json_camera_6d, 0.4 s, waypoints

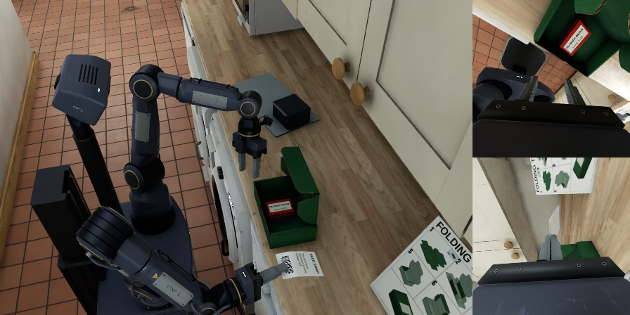R 118 287 1106, 90 -34 29, 4 72 70, 0. L 41 41 1370, 1 89 46, 65 34 -67, 53. Base. Camera 1164, -5 -72 -69
{"right": {"position": [0.118, 0.287, 1.106], "rotation": [0.442, 0.611, -0.657, 0.045, 0.717, 0.696], "gripper": 0.000}, "left": {"position": [0.041, 0.041, 1.370], "rotation": [0.757, -0.303, 0.579, 0.654, 0.344, -0.674], "gripper": 0.053}, "base": [0.000, 0.000, 0.000]}

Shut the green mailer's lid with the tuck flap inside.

{"right": {"position": [0.118, 0.287, 1.106], "rotation": [0.441, 0.611, -0.658, 0.045, 0.717, 0.696], "gripper": 0.000}, "left": {"position": [0.059, 0.000, 1.334], "rotation": [0.342, -0.056, 0.938, 0.934, 0.128, -0.333], "gripper": 0.052}, "base": [0.000, 0.000, 0.000]}
